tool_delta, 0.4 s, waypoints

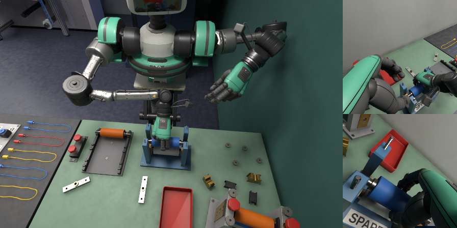R -15 703 399, -1 100 0, -8 0 -100, 40, tips 15 19 124, 24 73 125, 7 74 125, -10 42 56, -22 42 51. L 144 425 435, -54 82 19, 35 1 94, 38, tips 15 -21 124, 24 -73 125, 6 -73 125, -10 -41 66, -22 -39 59. Base. Camera 849, 1 78 62, 100 -1 0

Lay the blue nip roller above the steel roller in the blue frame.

R501499501500497501486t503533490i499483496m499483494r500499501l500500500 L500500500500500500501t500500500i500500500r500500500l500500500 B500500500
